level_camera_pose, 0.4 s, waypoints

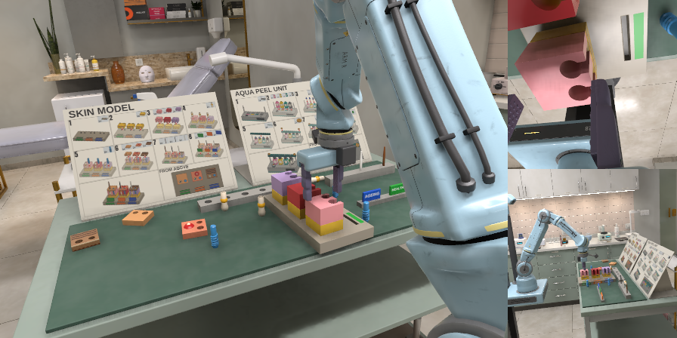R 145 293 666, 0 100 0, 91 0 42, 60. Camera 409, -2 34 94, 100 7 0
R536573417500600500591500542060

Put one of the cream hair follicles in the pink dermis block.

R522568427500600500588500548060
